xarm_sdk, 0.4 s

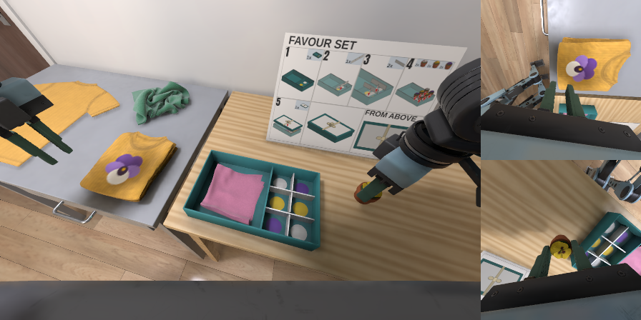R 378 -267 116, 0 0 -100, -51 86 0, 40. L 428 357 172, -7 -15 -99, 90 -43 0, 20. Base. Head 0 53. Camera 215 0 434, 60 0 -80, 0 -100 0
right.set_servo_cartesian([378.2, -266.9, 116.3, 180.0, 0.1, -149.1])
right.set_gripper_position(308)
left.set_servo_cartesian([428.1, 356.7, 171.6, 179.9, 9.7, 64.5])
left.set_gripper_position(153)
base.move(0.0, 0.0, 0.0)
head.move(0.0, 53.2)

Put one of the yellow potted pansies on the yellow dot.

right.set_servo_cartesian([389.6, -165.4, 115.2, 179.8, 0.6, -149.7])
right.set_gripper_position(234)
left.set_servo_cartesian([428.0, 356.7, 170.8, 179.9, 9.7, 64.5])
base.move(0.0, -0.2, 0.0)
